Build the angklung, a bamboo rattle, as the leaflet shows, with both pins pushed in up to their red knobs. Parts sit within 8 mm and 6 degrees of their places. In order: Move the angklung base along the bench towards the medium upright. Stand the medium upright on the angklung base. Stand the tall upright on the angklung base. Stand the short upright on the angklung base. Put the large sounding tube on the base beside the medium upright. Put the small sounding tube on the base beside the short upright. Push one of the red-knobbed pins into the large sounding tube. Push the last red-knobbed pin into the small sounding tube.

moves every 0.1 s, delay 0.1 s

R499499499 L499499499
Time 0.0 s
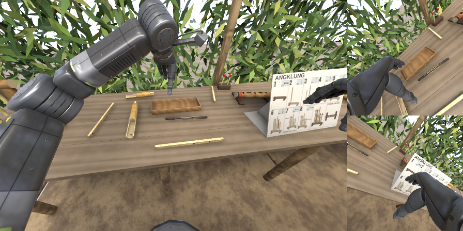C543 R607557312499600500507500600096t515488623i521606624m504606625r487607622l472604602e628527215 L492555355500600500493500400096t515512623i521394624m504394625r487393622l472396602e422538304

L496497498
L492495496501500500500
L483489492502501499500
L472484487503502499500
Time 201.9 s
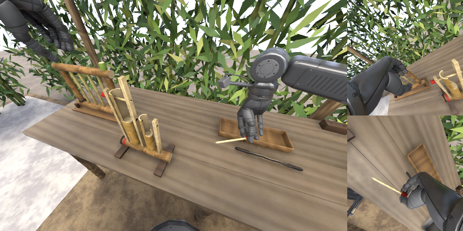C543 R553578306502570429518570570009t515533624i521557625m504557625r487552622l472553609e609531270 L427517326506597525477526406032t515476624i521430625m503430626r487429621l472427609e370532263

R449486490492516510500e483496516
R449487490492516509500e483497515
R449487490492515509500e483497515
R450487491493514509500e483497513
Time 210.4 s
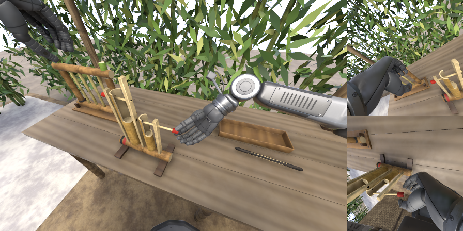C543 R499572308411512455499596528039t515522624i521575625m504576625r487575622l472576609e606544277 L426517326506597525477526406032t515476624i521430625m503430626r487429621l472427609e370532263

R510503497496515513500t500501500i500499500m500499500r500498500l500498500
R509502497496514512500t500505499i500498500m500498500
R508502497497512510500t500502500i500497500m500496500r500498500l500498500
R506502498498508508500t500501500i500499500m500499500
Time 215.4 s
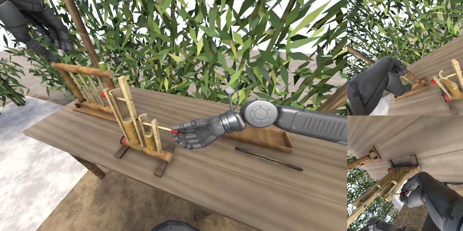C543 R496569307401494489491597521008t516535625i521558625m504558626r487552622l472554609e615544268 L427517326506597525477526406032t515476624i521430625m503430626r487429621l472427609e370532263

R499495494498507495500i500495499
R499494494498507495500
R499495494498506495500m500494498
R499495495498505495500t500510497i499495498
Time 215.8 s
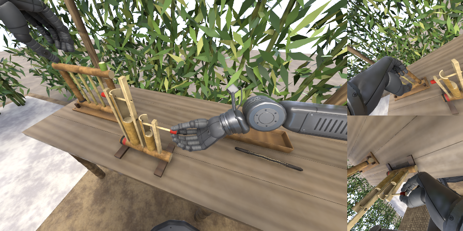C543 R496568305400501499501598518008t516536624i521558626m504558626r487552622l472554609e614535267 L426517326506597525477526406032t515476624i521430625m503430626r487429621l472427609e370532263

R500497496499504497500
R501497498499502498500
hold
hold
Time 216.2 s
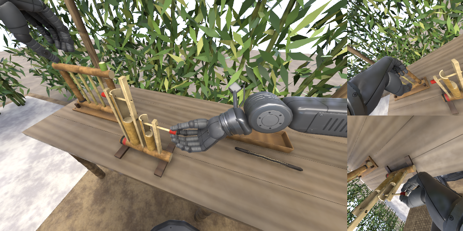C543 R495567304400506505507598516007t516536624i521558625m503557626r487552622l472554609e613530266 L426517326506597525477526406032t515476624i521430625m503430626r487429621l472427609e370532263

hold
R500499498
hold
hold
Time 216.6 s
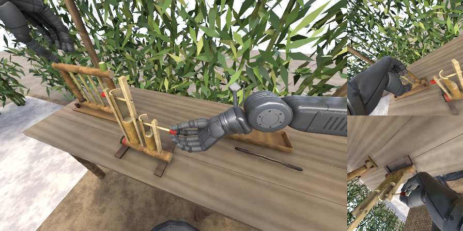C543 R495567304400507505507598516007t516536624i521558625m503557626r487552622l472554609e612530266 L427517326506597525477526406032t515476624i521430625m503430626r487429621l472427609e370532263

hold
R501499500500501500500
hold
R500499500500501500500
R500499500500502501500
R500499501
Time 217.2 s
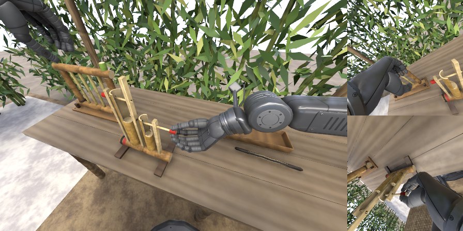C543 R495567305400507506508598515007t516536624i521558625m503557626r487552622l472554609e612530266 L427517326506597525477526406032t515476624i521430625m503430626r487429621l472427609e370532263

hold
hold
hold
R500499499t499510497m501494497
R499499500
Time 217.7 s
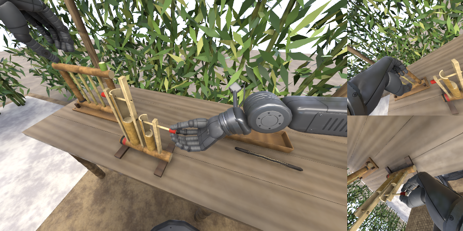C543 R495567305400506507507599515007t516536624i521558625m503557626r487552622l472554609e612529266 L426517326506597525477526406032t515476624i521430625m503430626r487429621l472427609e370532263

R496500501
R494500502
R492500503
R492499503
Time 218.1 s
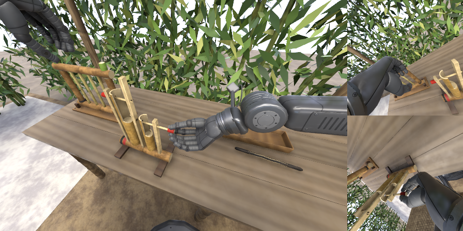C543 R494567306400506507507599515007t516535624i521558625m504557626r487552622l472554609e611529268 L426517326506597525477526406032t515476624i521430625m503430626r487429621l472427609e370532263

R494499502
R497499501t499511497
R499499499501500500500
hold
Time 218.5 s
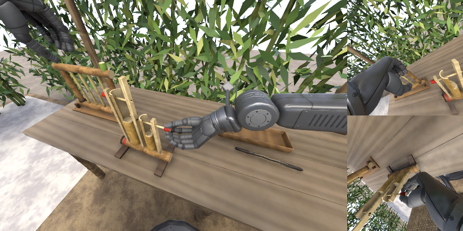C543 R491567307400506507507599515007t516535624i521558625m504557626r487552622l472554609e608528270 L427517326506597525477526406032t515476624i521430625m503430626r487429621l472427609e370532263

hold
R501499499
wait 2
R500499499
R498499499500501500500
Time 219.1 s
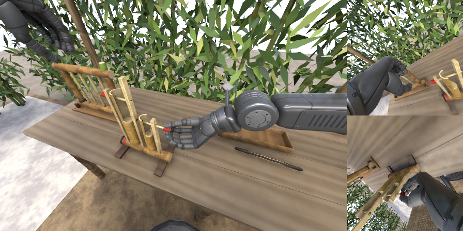C543 R491567307400506507507598516007t515536625i521558625m503557626r487552622l472554609e608528270 L427517326506597525477526406032t515476624i521430625m503430626r487429621l472427609e370532263

R496498500
R494498501500501500500
R492499503
R491499503
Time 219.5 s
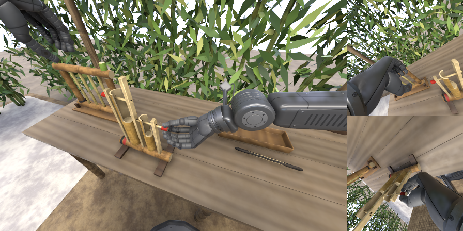C543 R489567308401506508508598516007t515536625i521558625m503557626r487552622l472554609e607526271 L427517326506597525477526406032t515476624i521430625m503430626r487429621l472427609e370532263

R492499503
R494499502e493494504
R497499500t498511496m501493496
R499499499
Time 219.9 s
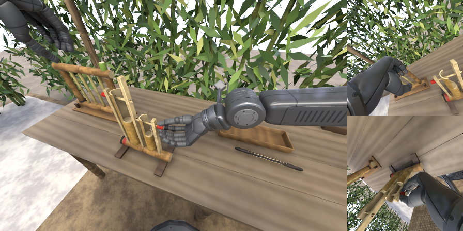C543 R485567309401506509508598516007t515536625i521558625m504557626r487552622l472554609e603525273 L426517326506597525477526406032t515476624i521430625m503430626r487429621l472427609e370532263

R500499499
hold
hold
hold
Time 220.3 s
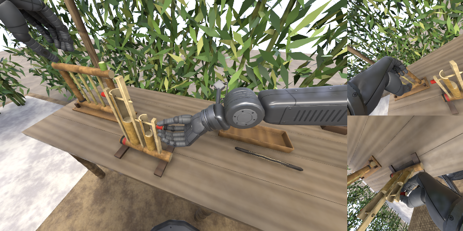C543 R485567309401506509508598516007t515536624i521558625m504557625r487552622l472554609e602524274 L426517326506597525477526406032t515476624i521430625m503430626r487429621l472427609e370532263

hold
Rt500505498i500498499m500496498
Rt501500500i500499500m500499500
Rt500499500i500501500m500501500r500501500l500501500
Rt500499500i500502500m500502500r500502500l500502500
Rt499498500i500503500m500503500r500503500l500503500
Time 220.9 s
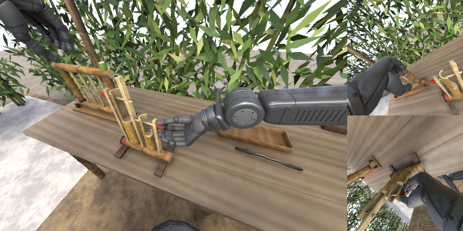C543 R485567309401506509508598516010t515534625i521558625m504558626r487552622l472554609e603524274 L427517326506597525477526406032t515476624i521430625m503430626r487429621l472427609e370532263

Rt499498500i500503500m500503500r500504500l500504500
Rt500492500i500508500m500508500r500509499l500512500
Rt500491500i500509500m500510500r500513500
Rr500513500l500510500
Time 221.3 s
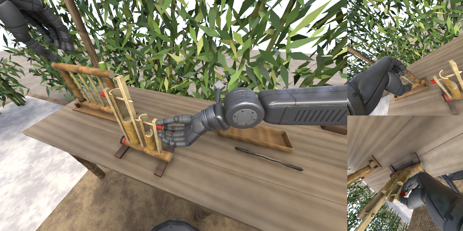C543 R485567309401506509508598516018t515530625i521563625m504563626r487558621l472561609e603524274 L427517326506597525477526406032t515476624i521430625m503430626r487429621l472427609e370532263

Rl500507500
hold
hold
hold
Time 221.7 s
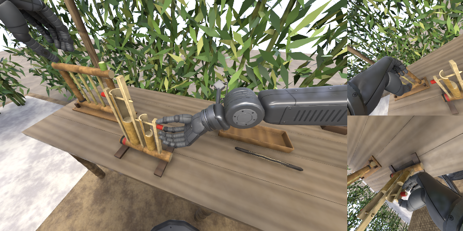C543 R485567309401506509508598516032t515523625i521570625m503571626r487571621l472572609e603524274 L426517326506597525477526406032t515476624i521430625m503430626r487429621l472427609e370532263

hold
R504499498
R509499496
R517498491
R524496487
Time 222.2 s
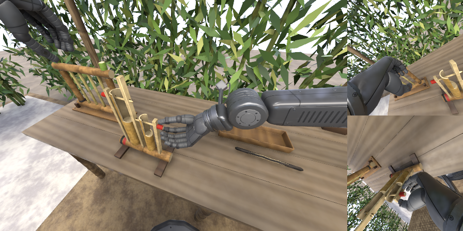C543 R487567308401506509508598516033t515523625i521570625m503571626r487571621l472572609e604524273 L427517326506597525477526406032t515476624i521430625m503430626r487429621l472427609e370532263

R530491482
R532485477
R530480474
R525477475
